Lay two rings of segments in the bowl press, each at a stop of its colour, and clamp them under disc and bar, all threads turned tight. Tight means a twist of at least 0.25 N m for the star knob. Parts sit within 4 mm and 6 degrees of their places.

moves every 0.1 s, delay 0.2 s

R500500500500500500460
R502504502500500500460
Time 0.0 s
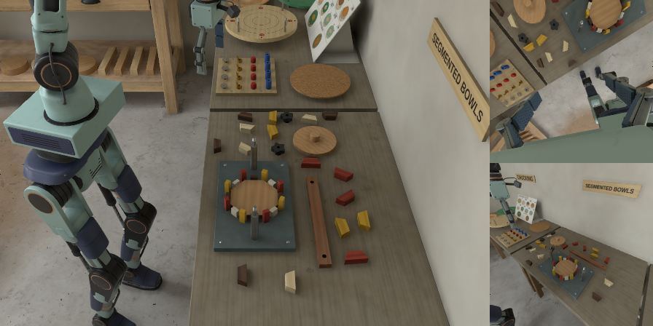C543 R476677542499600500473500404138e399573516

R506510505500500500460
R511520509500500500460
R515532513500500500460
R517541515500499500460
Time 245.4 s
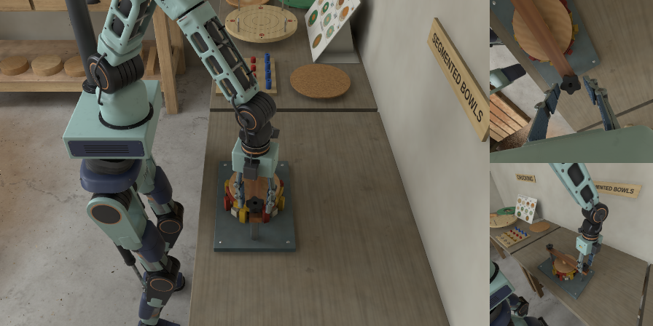C543 R508718444500600500597500478057e456585477

hold
hold
R501500500500505500500
R501500500500514499500
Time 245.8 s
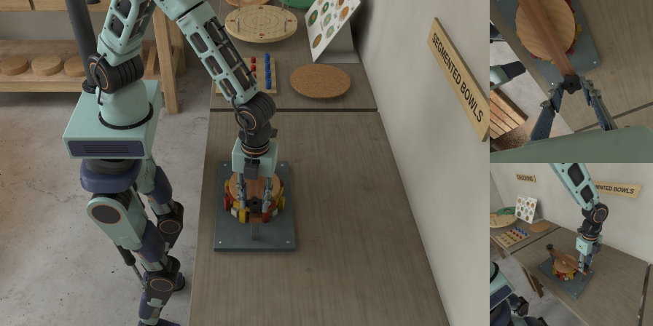C543 R507718444500600500598500480042e456585477

R502500500500527499500
R502500500500539500500
R502500500500547500500
R503500499500553499500
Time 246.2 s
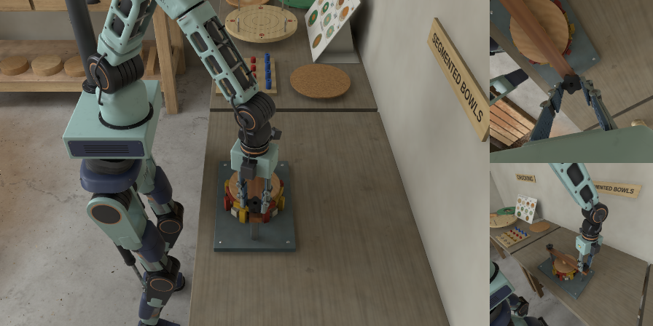C543 R507718445500600501591501460042e456584478

R503500499500556499500
R504500498500557499500
R504500498500558499500e513502514
R504500497500557499500
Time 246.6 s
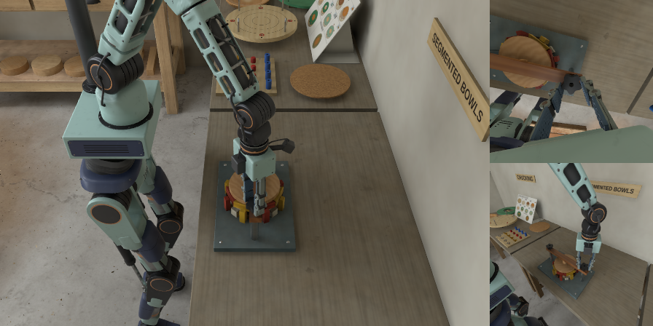C543 R507718445500600500540500408042e459584483

R504500496500557499500
R504501496500557499500
R503501495500558499500
R503501495500557499500
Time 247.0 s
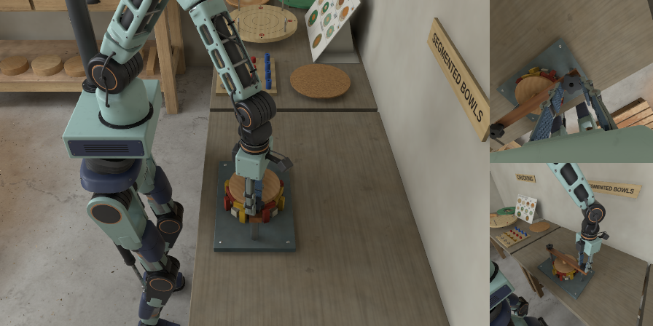C543 R507718446499600500459500409042e464585489

R502501494499557499500
R502501494499557499500
R501501494499556500500
R500501494499556500500
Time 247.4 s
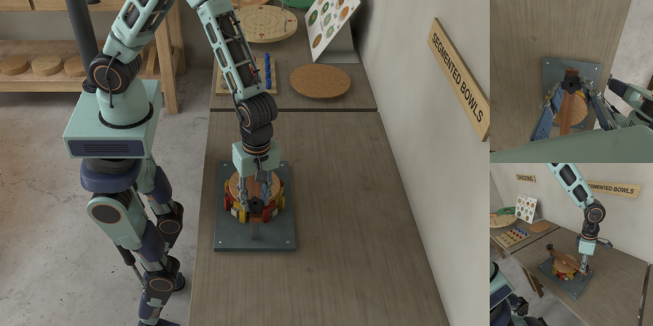C543 R508718446499600501402500482042e470587495

R499501495499557500500
R499501495499558500500e515510518
R498501496499558501500
R498501496500557501500
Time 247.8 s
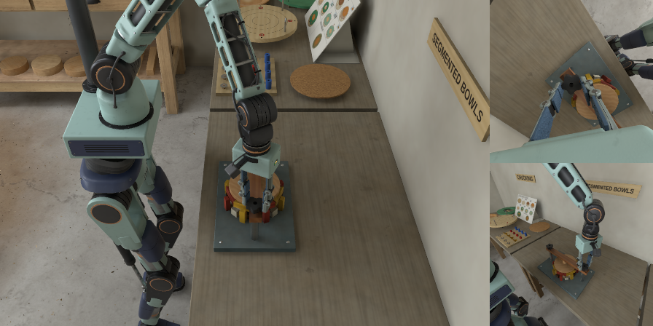C543 R508718446500600501414500551042e473589500

R497501497500557501500
R497502498500557501500
R497502499501557501500
R497502499501556501500
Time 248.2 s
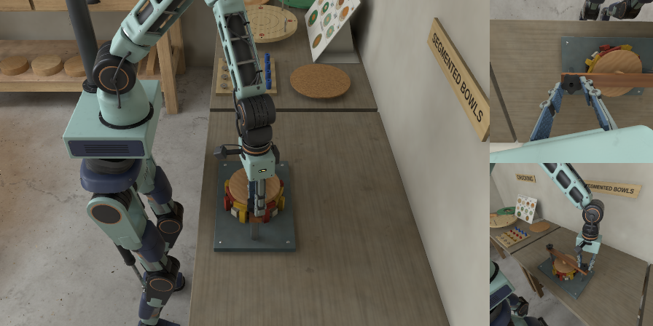C543 R508718445501600500482500598042e479593507

R497502500501555501500
R498502501502552501500
R498502501502543501500e513516511
R499502502501533500500
